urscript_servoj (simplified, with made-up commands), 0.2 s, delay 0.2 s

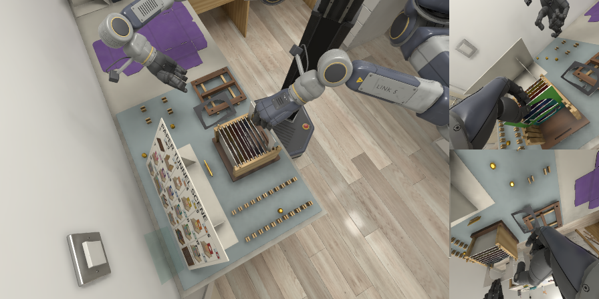R joints 65 87 -79 65 122 -108 113, 470 -312 250, 4 96 -29, -36 -26 -90, 23, tips 17 21 107, 16 73 107, 6 44 74, -10 40 66, -21 39 60. L joints 23 97 -85 106 69 -62 48, 450 -56 238, 6 -6 -100, -74 67 -8, 0, tips 16 -40 124, 24 -53 125, 9 -51 125, -10 -43 56, -22 -42 51. Torso joints 570. Base. Camera 760 -16 813, -29 -16 -94, -47 88 -1
right: servoj([1.1377, 1.5158, -1.3710, 1.1323, 2.1211, -1.8869, 1.9762])
right: rq_move(194)
right: set_thumb([0.017, 0.021, 0.107])
right: set_index([0.016, 0.073, 0.107])
right: set_middle([0.006, 0.044, 0.074])
right: set_ring([-0.010, 0.040, 0.066])
right: set_little([-0.021, 0.039, 0.060])
left: servoj([0.4008, 1.6974, -1.4906, 1.8485, 1.1979, -1.0801, 0.8392])
left: rq_move(255)
left: set_thumb([0.016, -0.040, 0.124])
left: set_index([0.024, -0.053, 0.125])
left: set_middle([0.009, -0.051, 0.125])
left: set_ring([-0.010, -0.043, 0.056])
left: set_little([-0.022, -0.042, 0.051])
set_torso([0.570])
set_base([0.000, 0.000, 0.0000])

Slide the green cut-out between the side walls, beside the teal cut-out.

right: servoj([1.1366, 1.5177, -1.3700, 1.1310, 2.1224, -1.8885, 1.9773])
left: servoj([0.3992, 1.6702, -1.5262, 1.8518, 1.1553, -1.0569, 0.8550])
left: set_thumb([0.017, -0.062, 0.114])
left: set_index([0.022, -0.045, 0.122])
left: set_middle([0.004, -0.038, 0.117])
left: set_little([-0.021, -0.041, 0.051])
set_torso([0.569])
set_base([0.000, 0.000, 0.0002])
